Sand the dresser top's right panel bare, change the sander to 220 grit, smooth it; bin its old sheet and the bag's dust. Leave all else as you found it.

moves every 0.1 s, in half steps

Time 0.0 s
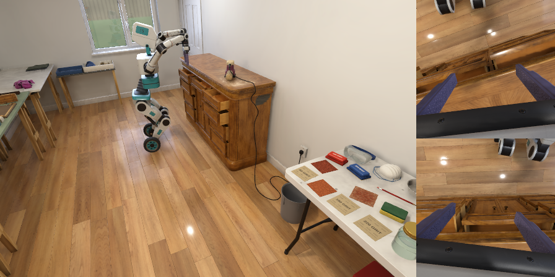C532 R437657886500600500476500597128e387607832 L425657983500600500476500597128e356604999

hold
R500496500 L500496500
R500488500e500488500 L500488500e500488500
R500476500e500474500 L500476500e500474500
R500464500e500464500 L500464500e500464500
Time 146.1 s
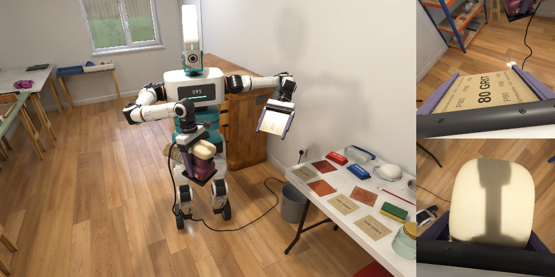C532 R488659438516598489443501418098e416614488 L568648483457564436417500556111e613620602

L499500502 B552500499
B544500499
B531500500
B515500500
B504500503
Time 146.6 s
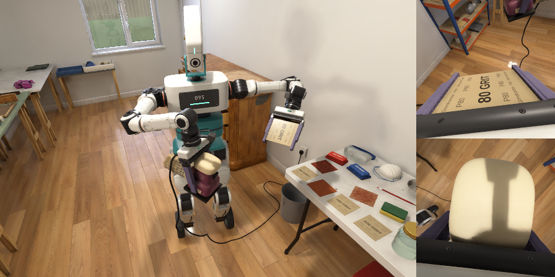C532 R492659420516598490443501418098e420614467 L572648465457565437417500556111e617620581

B505500510
B513500520
B521501530
L502502499 B528501539
R503492503 B534501547
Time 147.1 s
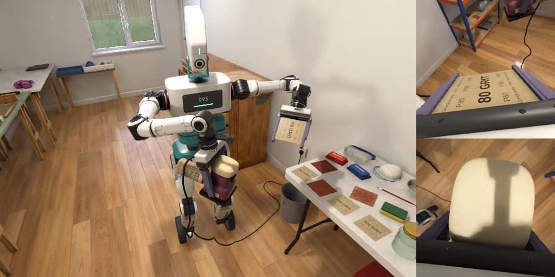C532 R510659413517598491453501412098e431614454 L585648467465564432411500547111e617620585

B539502554
L502500501 B543503560
B547503566
R501490502 B550503571
B553503575
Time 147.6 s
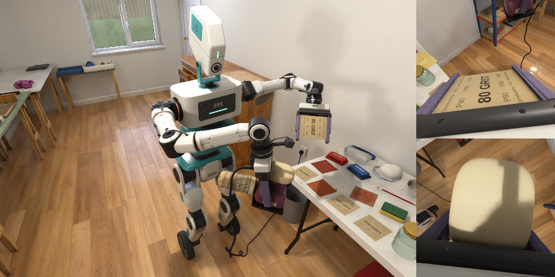C532 R556659402519598496476501403098e468614423 L615648472483564425403500523111e617621595

B555504577
B556504579
B555504579
L499500504 B554504578
B553504575
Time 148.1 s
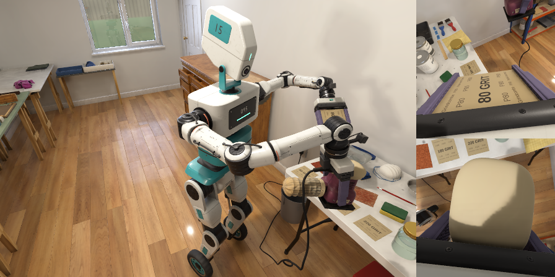C532 R613659404519598502506501400098e523614398 L648648489506564424400500493111e613621606

B551504572
B548503568
L498498501 B544503563
B540502557
B535501549
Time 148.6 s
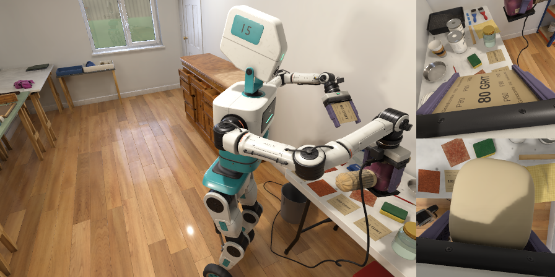C532 R657659418518598506531501405098e573614390 L671648509524564427405500469111e608621614

B529501541
R494490498 B523501532
L498498499 B516500523
B510500514
R495488497
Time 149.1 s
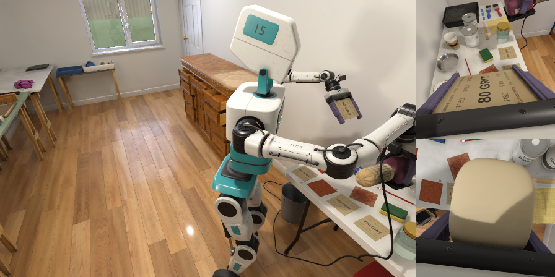C532 R673659426517598508539500408098e596614390 L678648518531564430408500460111e605620617

L496498501
hold
hold
hold
hold
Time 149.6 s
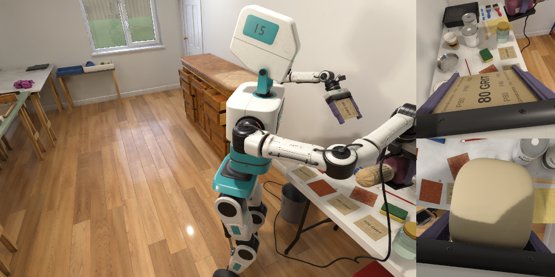C532 R673659425518598508539500408098e595614390 L678648517531564430408500460111e605620617

hold
hold
hold
hold
hold
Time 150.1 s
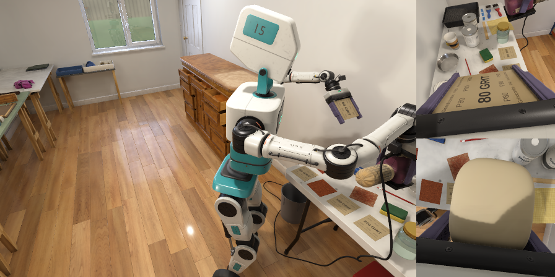C532 R673659426518598508539500408098e596614390 L678648517531564430408500460111e605620617

hold
hold
hold
hold
R499502502499516498500
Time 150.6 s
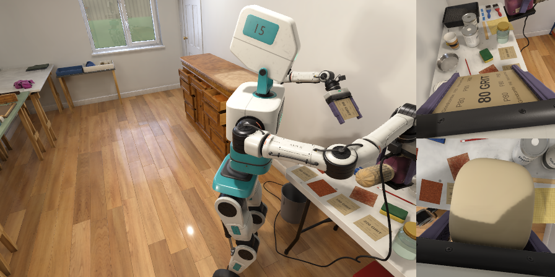C532 R673659426518598508538500407098e596614390 L678648517531564430408500460111e605620617

R501514502497532495500
R501520502497536495500
R501518502499534496500
R501518504499534496500
R501518504497536495500
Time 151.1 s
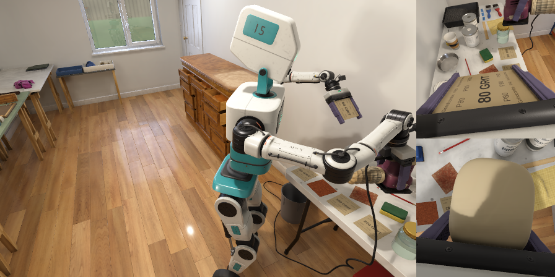C532 R674667426524597499504498400098e595618389 L678648517531564430408500460111e605620617

R501518502497536495500
R501518502497534495500
R499518504499534496500
R498518506499536496500
R499518504497536497500
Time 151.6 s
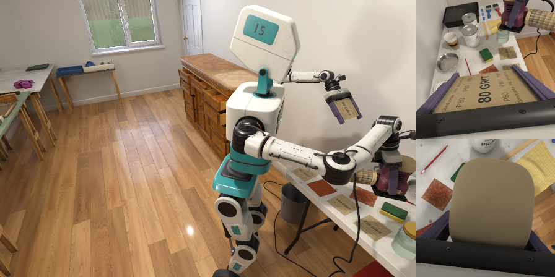C532 R675674427526596488469497405098e597621391 L678648517531564430408500460111e605620617

R501518502497536497500
R501518502497536495500
R499520504497536495500
R499518504497534495500
R499516504499534496500
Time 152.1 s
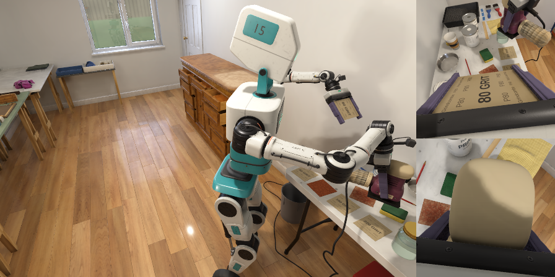C532 R675682428524594477438497421098e600624397 L678648517531564430408500460111e605620617

R497518503499536496500
R497520503497536495500
R498518506497536495500
R499518504497536495500
R499524504499534496500
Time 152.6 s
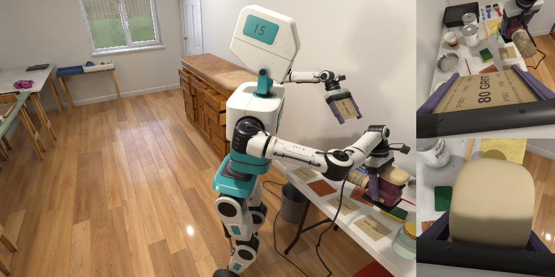C532 R675690428519593468415499448098e602628404 L678648517531564430408500460111e605620617

R499532504499532496500
R503544503499522498500
R506558502
R508568500
R508568500
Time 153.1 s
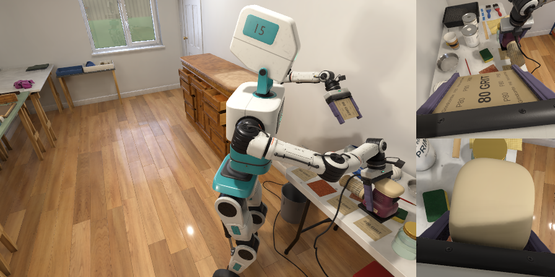C532 R677707428515593466409500460098e604636411 L678648517531564430408500460111e605620617

R504538501
hold
R499488502
hold
hold
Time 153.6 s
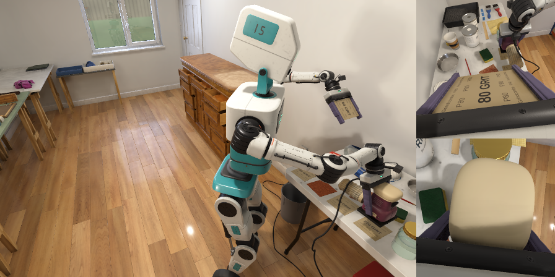C532 R678711428516593466409500459098e603639413 L678648517531564430408500460111e605620617

hold
R498492501500502500500
hold
hold
hold
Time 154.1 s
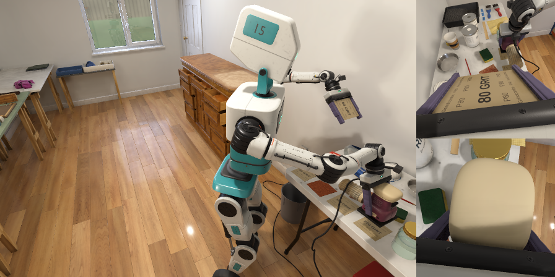C532 R678711428516593466408500460098e603639413 L678648517531564430408500460111e605620617

hold
hold
hold
hold
hold
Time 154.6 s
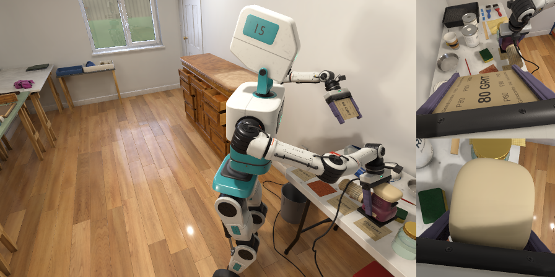C532 R678711428516593466408500460098e603639413 L678648517531564430408500460111e605620617

hold
hold
hold
hold
R500518500
R501546498
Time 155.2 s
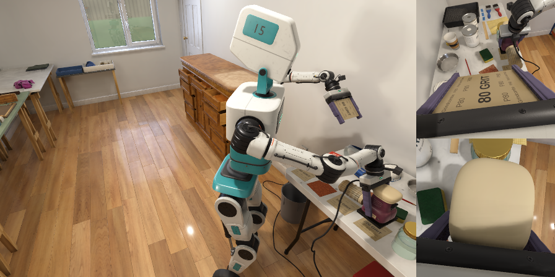C532 R678715428515593466408500460098e603640413 L678648517531564430408500460111e605620617

R501552498502500501500
R500540500
R498532501
R499526504
R499516502
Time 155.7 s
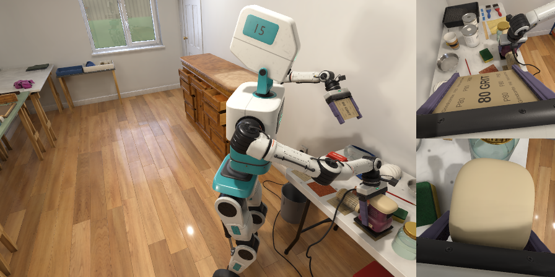C532 R678728427515593466408500460098e602646418 L678648517531564430408500460111e605620617

R499508502
R499506502
R498508501
hold
R499500502
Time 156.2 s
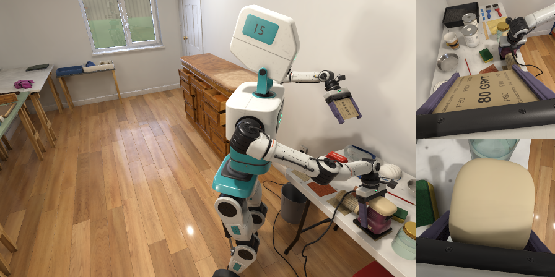C532 R678730427515593466409501460098e602647419 L678648517531564430408500460111e605620617

hold
R499498502
R499490502
R499480502
R500462500
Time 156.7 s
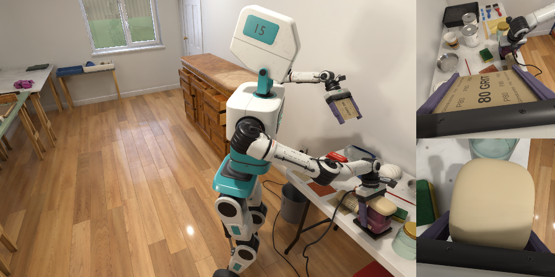C532 R678728427515593466409501459098e602647418 L678648517531564430408500460111e605620617

R500444500
R500426500
R499412502
R495398503
R490394506
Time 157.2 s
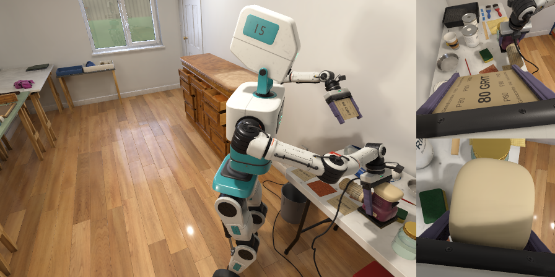C532 R677707428516593466409501460098e603638411 L678648517531564430408500460111e605620617

R491402504499496502500
R491416502499490502500
R494434500501478504500
R496450499503468505500
R499458498501466504500
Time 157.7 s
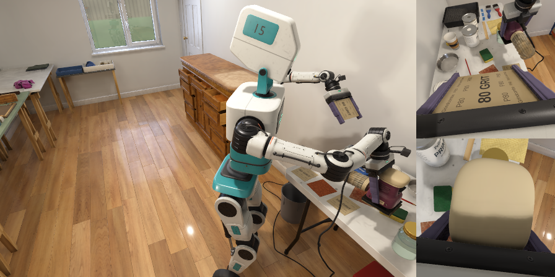C532 R676690428520594471418499442098e602629404 L678648517531564430408500460111e605620617

R499462498501466504500
R498462499501466504500
R496462499503466505500
R497462497503466505500
R497462497501466504500
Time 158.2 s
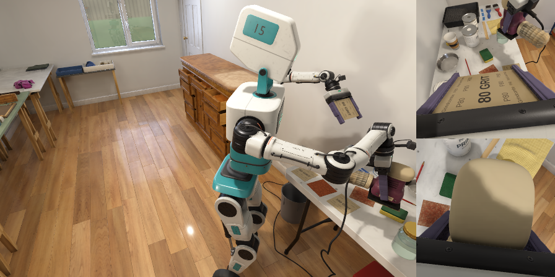C532 R676682427524595480443497418098e599625397 L678648517531564430408500460111e605620617

R496464499501466504500
R496464499501466504500
R497462497501466504500
R497462497501466504500
R496464499503466505500
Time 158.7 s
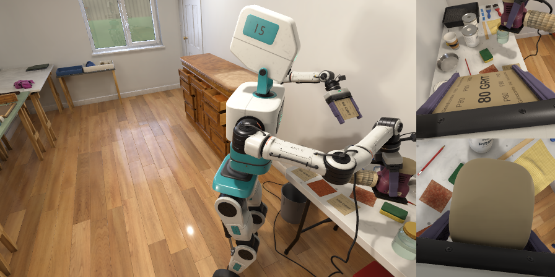C532 R675674426525596490474497404098e597621392 L678648517531564430408500460111e605620617

R496464499503466505500
R495462497501466504500
R494462498501466504500
R494462498501466504500
R495462497501466504500
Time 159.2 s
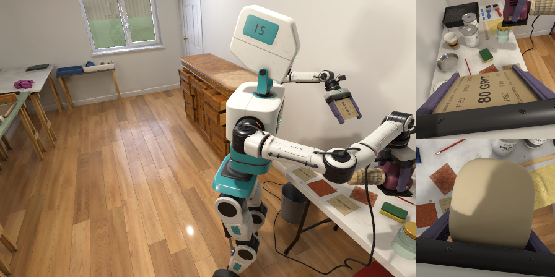C532 R674666425522597500508498400098e595618389 L678648517531564430408500460111e605620617

R495462497501466504500
R494464498501466504500
R494462498499466504500
R494464498499468502500
R496474499500480500500
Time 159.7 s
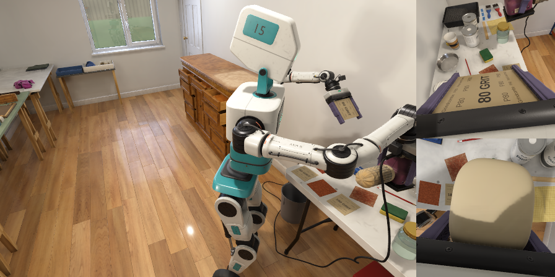C532 R673659425518598508539500408098e595614390 L678648517531564430408500460111e605620617

hold
hold
hold
R496490501499500502500
hold
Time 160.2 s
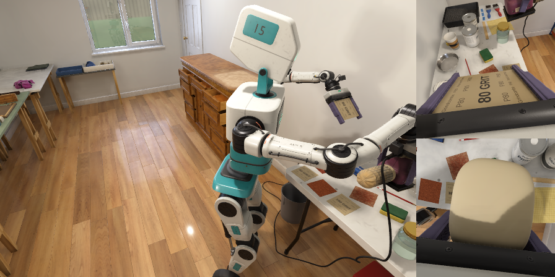C532 R673659424517598508540501408098e596613390 L678648517531564430408500460111e605620617

hold
hold
hold
hold
hold
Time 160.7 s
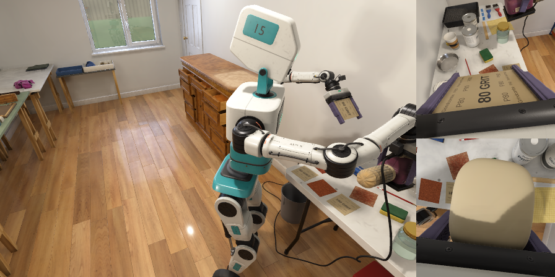C532 R673659424517598508540501408098e596613390 L678648517531564430408500460111e605620617

hold
hold
hold
hold
hold
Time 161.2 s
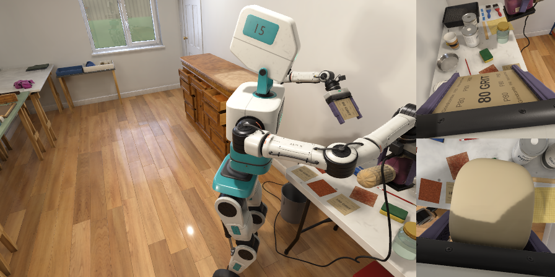C532 R673659424517598508540501408098e596613390 L678648517531564430408500460111e605620617

hold
B498500498
B493500491
B485500481
R496490499 B476501470
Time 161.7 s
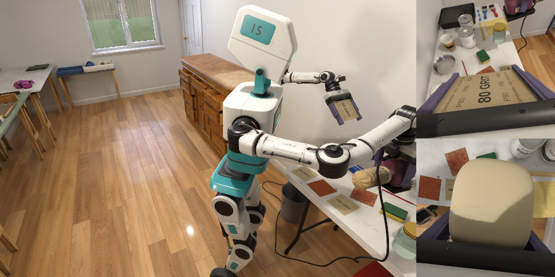C532 R666659421517598507536501407098e590613390 L675648514528564429407500464111e606620617

R494490498 L496496499 B468501460
L496498499 B461502451
B454502444
R496488499 B449503437
B445503431
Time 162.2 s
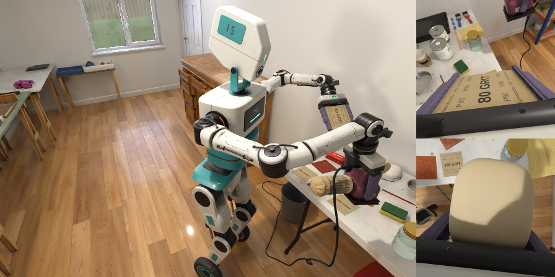C532 R626659407518598503515501401098e548613393 L654648496512564424401500484111e609620612

L498498501 B442504427
B440504425
R497490503 B438505423
R497490503 B438505423
B440504424
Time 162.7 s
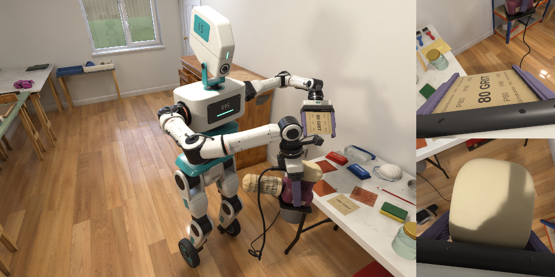C532 R567659403519598498486501401098e489613412 L620648480490564424401500514111e611620604

L499498502 B443504427
B446504432
B451503438
B456502445
R502492501 L501500502 B463501453
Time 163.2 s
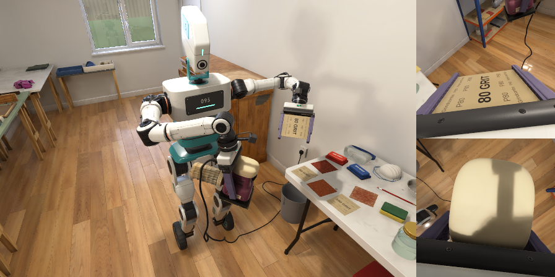C532 R520659413518598493462501407098e444613442 L590648475472564429407500537111e611620597

B470501462
B478501472
L504500501 B486500483
R504492501 L503500503 B494500493
B497500499
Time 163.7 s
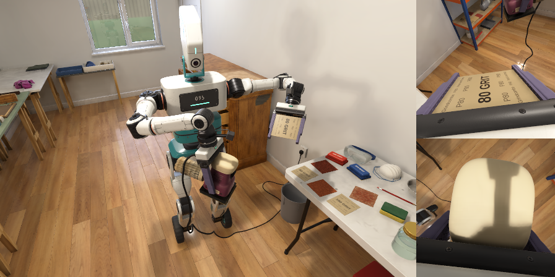C532 R506659418517598492455501411098e430613456 L580648475467564431410500544111e610620595

B495500500
B491500500
B486500500
B482500500
B478500500
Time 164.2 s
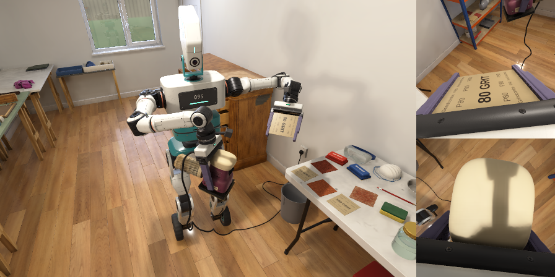C532 R505659425517598492455501411098e429613461 L578648481466564431410500544111e608620600

B474500500
B470500500
B467500500
B464500501
B460500501
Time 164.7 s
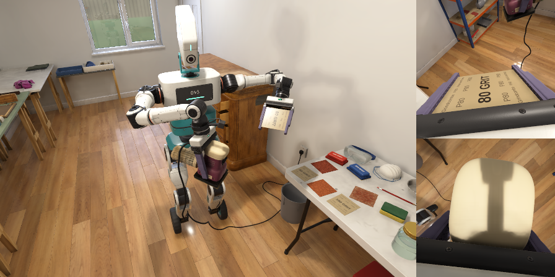C532 R499659442517598492456501410098e423613477 L573648499467564431410500544111e603620617

B457500500
B453500500
B450500501
B447500501
B445500500
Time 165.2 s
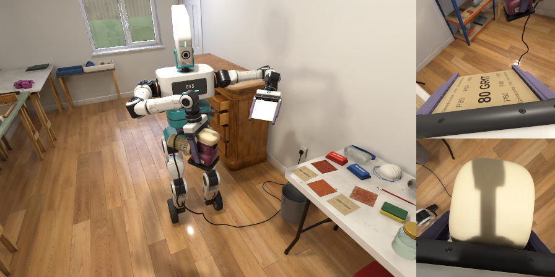C532 R490659468517598492456501410098e415613502 L564648525467564431410500544111e594620642

B442500500
B440500501
B437500501
B435500500
B433500500
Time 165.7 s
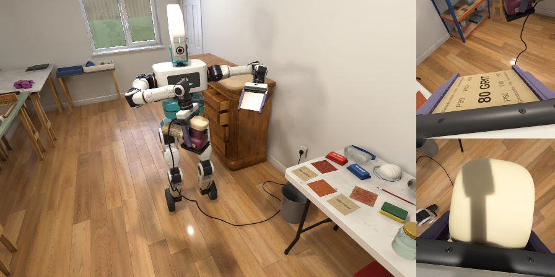C532 R479659501517598492456501410098e404613534 L552648558467564431410500544111e583620675

L499498502 B432500501
B430500501
B429500501
B428500501
B427499501
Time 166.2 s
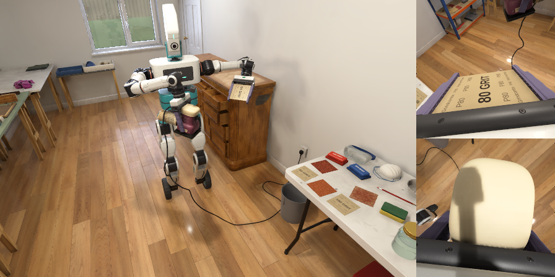C532 R466659539517598492456501410098e391613571 L540648596467564431410500543111e569620712

B427500500
B426500500
B426500501
B426500501
B427500501
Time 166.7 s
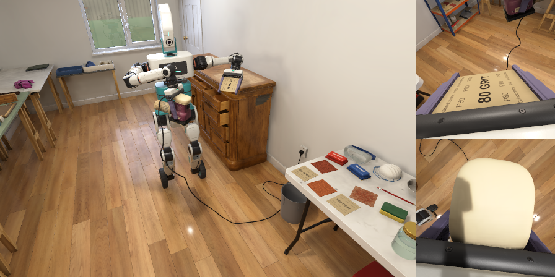C532 R453659578517598492456501410098e378613610 L526648635467564431410500543111e556620751

B427500501
B428500501
B428500500
B430500500
B431500501
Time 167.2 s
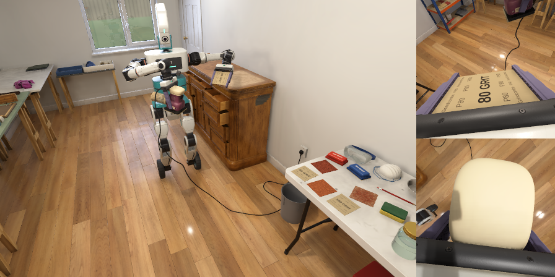C532 R440659615517598492457500410098e364613648 L513648673467564431410500543111e542620789

B433500501
B435500501
B437500501
B439500500
B441500500
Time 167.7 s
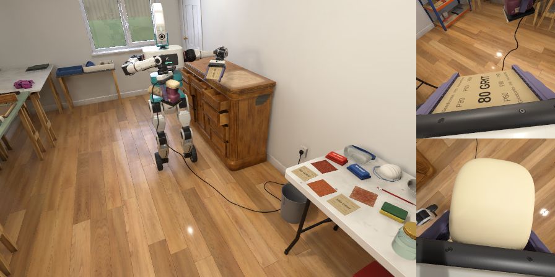C532 R428659649517598492457500410098e352613682 L501648706468564431410500543111e530620824

B444500501
B447500501
B450500500
B452500500
B455500501
